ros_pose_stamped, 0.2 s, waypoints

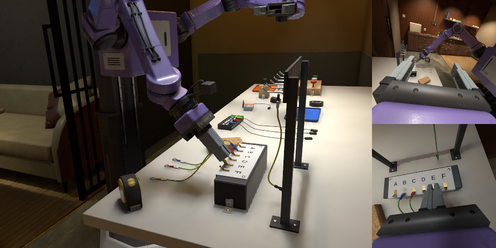R 627 -439 90, 65 11 -75, 14 -99 -2, 4. L 568 94 423, -17 -98 -7, -99 17 3, 94. Camera 897 -1022 354, -51 81 -29, 85 52 -4
right_pose: {position: {x: 0.6268, y: -0.4386, z: 0.0899}, orientation: {x: -0.933, y: -0.061, z: -0.353, w: 0.036}}
right_gripper: {position: 0.0043}
left_pose: {position: {x: 0.5683, y: 0.0942, z: 0.4227}, orientation: {x: 0.478, y: -0.553, z: 0.432, w: 0.528}}
left_gripper: {position: 0.0940}

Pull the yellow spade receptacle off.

right_pose: {position: {x: 0.6190, y: -0.4355, z: 0.0962}, orientation: {x: -0.935, y: -0.039, z: -0.353, w: -0.012}}
right_gripper: {position: 0.0000}
left_pose: {position: {x: 0.5648, y: 0.0931, z: 0.4244}, orientation: {x: 0.477, y: -0.554, z: 0.432, w: 0.527}}
